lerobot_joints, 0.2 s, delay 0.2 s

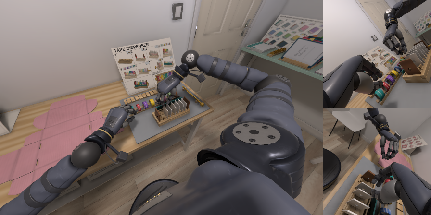R joints 55 78 -50 113 120 -72 -54, 411 -272 125, 0 9 -100, 10 99 9, 12, tips 15 33 124, 24 60 126, 7 59 125, -10 42 57, -22 41 52. L joints 45 30 -70 127 3 -38 50, 436 -104 120, 40 -59 -70, -41 57 -71, 5, tips 15 -36 125, 21 -57 125, 4 -57 126, -13 -58 122, -28 -59 109. Torso joints 605. Base. Head -34 49. Camera 113 -44 514, 55 -37 -75, -57 -83 0
{"right_j1.pos": 55.4, "right_j2.pos": 77.9, "right_j3.pos": -50.2, "right_j4.pos": 113.5, "right_j5.pos": 119.6, "right_j6.pos": -71.9, "right_j7.pos": -54.1, "right_grip.pos": 12, "right_thumb_x.pos": 15.0, "right_thumb_y.pos": 32.9, "right_thumb_z.pos": 124.0, "right_index_x.pos": 24.0, "right_index_y.pos": 59.7, "right_index_z.pos": 125.5, "right_middle_x.pos": 6.5, "right_middle_y.pos": 59.2, "right_middle_z.pos": 125.2, "right_ring_x.pos": -10.2, "right_ring_y.pos": 41.8, "right_ring_z.pos": 57.5, "right_little_x.pos": -22.1, "right_little_y.pos": 40.7, "right_little_z.pos": 52.0, "left_j1.pos": 45.0, "left_j2.pos": 30.2, "left_j3.pos": -70.0, "left_j4.pos": 127.1, "left_j5.pos": 3.4, "left_j6.pos": -38.1, "left_j7.pos": 50.0, "left_grip.pos": 6, "left_thumb_x.pos": 15.1, "left_thumb_y.pos": -36.5, "left_thumb_z.pos": 124.6, "left_index_x.pos": 21.0, "left_index_y.pos": -57.0, "left_index_z.pos": 125.5, "left_middle_x.pos": 4.1, "left_middle_y.pos": -56.8, "left_middle_z.pos": 125.6, "left_ring_x.pos": -12.5, "left_ring_y.pos": -57.6, "left_ring_z.pos": 121.9, "left_little_x.pos": -27.9, "left_little_y.pos": -59.1, "left_little_z.pos": 109.5, "t1.pos": 604.8, "forward.pos": 0.0, "left.pos": 0.0, "turn_left.pos": 0.0, "pan.pos": -34.4, "tilt.pos": 48.6}

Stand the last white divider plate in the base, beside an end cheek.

{"right_j1.pos": 61.8, "right_j2.pos": 65.4, "right_j3.pos": -51.6, "right_j4.pos": 91.1, "right_j5.pos": 117.4, "right_j6.pos": -81.9, "right_j7.pos": -61.7, "right_grip.pos": 13, "right_thumb_x.pos": 15.0, "right_thumb_y.pos": 33.7, "right_thumb_z.pos": 124.0, "right_index_x.pos": 24.0, "right_index_y.pos": 60.6, "right_index_z.pos": 125.6, "right_middle_x.pos": 6.5, "right_middle_y.pos": 60.6, "right_middle_z.pos": 125.2, "right_ring_x.pos": -10.1, "right_ring_y.pos": 40.6, "right_ring_z.pos": 63.9, "right_little_x.pos": -21.1, "right_little_y.pos": 39.7, "right_little_z.pos": 57.0, "left_j1.pos": 44.9, "left_j2.pos": 30.3, "left_j3.pos": -70.0, "left_j4.pos": 127.1, "left_j5.pos": 3.3, "left_j6.pos": -38.0, "left_j7.pos": 50.0, "left_grip.pos": 5, "left_thumb_x.pos": 15.2, "left_thumb_y.pos": -36.5, "left_thumb_z.pos": 124.6, "left_index_x.pos": 21.0, "left_index_y.pos": -56.9, "left_index_z.pos": 125.2, "left_middle_x.pos": 4.1, "left_middle_y.pos": -56.0, "left_middle_z.pos": 125.1, "left_ring_x.pos": -12.5, "left_ring_y.pos": -58.3, "left_ring_z.pos": 121.7, "left_little_x.pos": -27.8, "left_little_y.pos": -59.1, "left_little_z.pos": 109.5, "t1.pos": 605.2, "forward.pos": 0.0, "left.pos": -0.1, "turn_left.pos": 0.0, "pan.pos": -34.3, "tilt.pos": 48.6}
